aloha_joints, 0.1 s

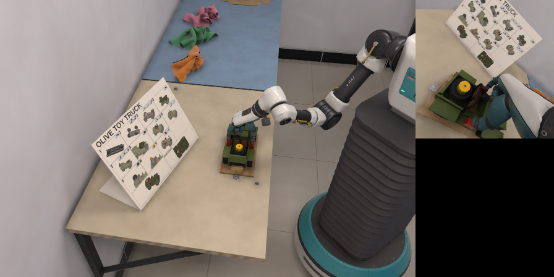R joints 25 10 103 -16 -96 38, 513 -353 876, 0 0 -100, 71 -70 0, 51, tips 15 2 124, 15 92 125, 7 44 74, -10 41 66, -21 39 60. Torso joints 311. Base. Camera 1193 431 1877, -40 -59 -70, -83 56 -1
[0.428, 0.171, 1.794, -0.272, -1.670, 0.664, 0.54, 0.015, 0.002, 0.124, 0.015, 0.092, 0.125, 0.007, 0.044, 0.074, -0.010, 0.041, 0.066, -0.021, 0.039, 0.060, 0.311, 0.000, 0.000, 0.000]

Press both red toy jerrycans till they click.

[0.407, 0.171, 1.769, -0.268, -1.634, 0.677, 0.53, 0.015, 0.002, 0.124, 0.015, 0.092, 0.125, 0.007, 0.044, 0.074, -0.010, 0.041, 0.066, -0.021, 0.039, 0.060, 0.311, 0.000, 0.000, 0.000]
